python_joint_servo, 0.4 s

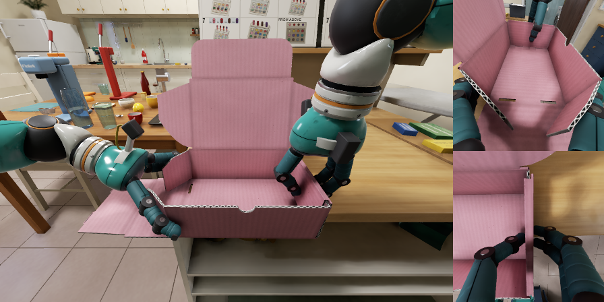R joints 76 53 -76 115 -111 80 -11, 418 -131 863, 15 -1 -99, 2 -100 1, 7, tips 0 -11 143, 12 14 146, -12 13 145. L joints 40 48 -46 89 -57 54 -168, 429 66 852, -5 -91 -41, -100 3 6, 126, tips 0 87 138, 12 -85 140, -12 -84 140. Torso joints 484. Base. Head 0 30. Camera 199 0 1065, 87 0 -50, 0 -100 0
right.servo_j([1.330, 0.917, -1.330, 2.002, -1.929, 1.398, -0.195])
right.gripper.move(0.007)
right.move_thumb(0.000, -0.011, 0.143)
right.move_index(0.012, 0.014, 0.146)
right.move_middle(-0.012, 0.013, 0.145)
left.servo_j([0.705, 0.846, -0.802, 1.557, -0.998, 0.940, -2.933])
left.gripper.move(0.126)
left.move_thumb(0.000, 0.087, 0.138)
left.move_index(0.012, -0.085, 0.140)
left.move_middle(-0.012, -0.084, 0.140)
torso.move(0.484)
base.move(0.000, 0.000, 0.000)
head.move(-0.002, 0.522)

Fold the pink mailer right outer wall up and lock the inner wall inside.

right.servo_j([1.330, 0.917, -1.329, 2.002, -1.928, 1.397, -0.197])
right.gripper.move(0.026)
right.move_thumb(0.000, -0.022, 0.145)
right.move_index(0.012, 0.022, 0.147)
right.move_middle(-0.012, 0.021, 0.146)
left.move_thumb(0.000, 0.086, 0.139)
left.move_index(0.012, -0.084, 0.140)
